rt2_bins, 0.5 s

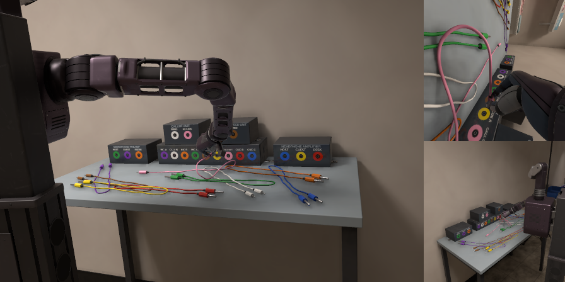R 482 -404 69, 75 -18 -64, 23 97 0, 1, tips 14 31 104, 13 51 106, 6 38 53, -8 36 47, -18 35 43. Base. Camera -775 -558 363, 98 11 -19, 10 -99 -8

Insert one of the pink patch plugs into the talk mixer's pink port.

0 150 96 110 130 128 103 255 128 134 125 130 121 125 128 128 128 128 128 128 128 128 128 128 128 128
